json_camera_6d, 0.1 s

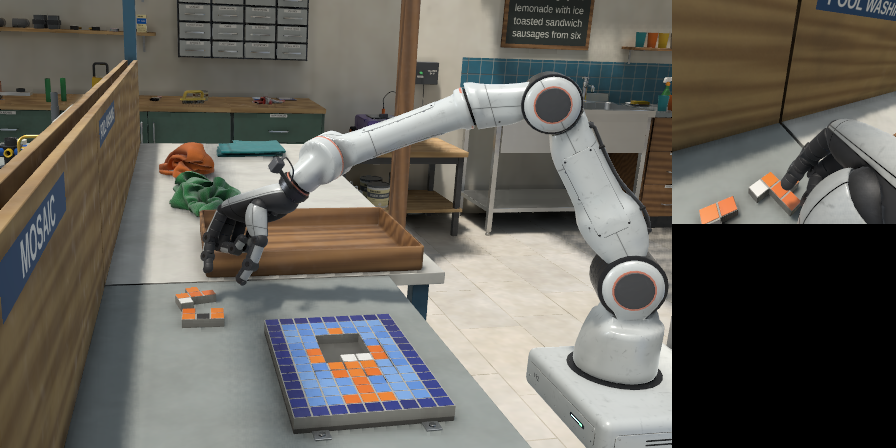R -213 86 1389, -30 95 -9, -80 -20 57, 44, tips 21 21 176, 21 111 178, 9 62 105, -14 57 94, -30 56 85. Base. Camera 549, 4 -96 -27
{"arm": {"position": [-0.213, 0.086, 1.389], "rotation": [-0.523, -0.242, -0.817, -0.796, -0.203, 0.570], "gripper": 0.044, "thumb": [0.021, 0.021, 0.176], "index": [0.021, 0.111, 0.178], "middle": [0.009, 0.062, 0.105], "ring": [-0.014, 0.057, 0.094], "little": [-0.030, 0.056, 0.085]}, "base": [0.000, 0.000, 0.000]}

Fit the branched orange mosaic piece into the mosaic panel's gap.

{"arm": {"position": [-0.226, 0.085, 1.405], "rotation": [-0.626, -0.273, -0.730, -0.692, -0.238, 0.682], "gripper": 0.044, "thumb": [0.021, 0.021, 0.176], "index": [0.021, 0.111, 0.178], "middle": [0.009, 0.062, 0.104], "ring": [-0.014, 0.057, 0.093], "little": [-0.030, 0.056, 0.085]}, "base": [0.000, 0.000, 0.000]}
